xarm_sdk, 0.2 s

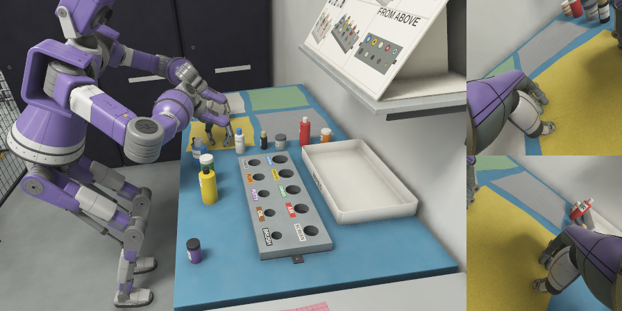R 501 -97 15, 1 0 -100, 100 -5 1, 26, tips 14 20 125, 21 64 126, 4 60 125, -12 59 122. L 509 89 15, 0 0 -100, -100 4 0, 27, tips 15 -24 124, 21 -73 126, 4 -60 125, -12 -59 122. Base. Camera 482 -1158 597, 5 85 -52, 99 -10 -8
right.set_servo_cartesian([500.7, -96.9, 15.1, 179.7, 0.0, 87.3])
right.set_gripper_position(232)
right.move_thumb(14.5, 20.5, 124.5)
right.move_index(21.0, 63.7, 125.8)
right.move_middle(3.9, 59.7, 125.1)
right.move_ring(-12.4, 59.4, 121.8)
left.set_servo_cartesian([509.0, 89.0, 15.0, -179.8, 0.0, -92.5])
left.set_gripper_position(242)
left.move_thumb(14.7, -24.1, 124.1)
left.move_index(20.6, -72.8, 125.6)
left.move_middle(4.1, -60.0, 125.4)
left.move_ring(-12.4, -59.3, 121.8)
base.move(0.0, 0.0, 0.0)

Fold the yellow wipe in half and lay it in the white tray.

right.set_servo_cartesian([499.9, -96.9, 10.9, 179.9, 0.1, 87.3])
right.set_gripper_position(170)
right.move_thumb(14.6, 22.4, 124.4)
right.move_index(21.0, 57.2, 125.8)
right.move_middle(3.9, 54.7, 125.1)
right.move_ring(-12.4, 53.9, 121.8)
left.set_servo_cartesian([507.8, 89.0, 11.3, -180.3, 0.1, -92.5])
left.set_gripper_position(221)
left.move_thumb(14.7, -24.0, 124.0)
left.move_index(20.7, -72.2, 125.7)
left.move_middle(4.1, -55.1, 125.4)
left.move_ring(-12.4, -54.3, 121.7)
base.move(0.0, -0.1, 0.0)
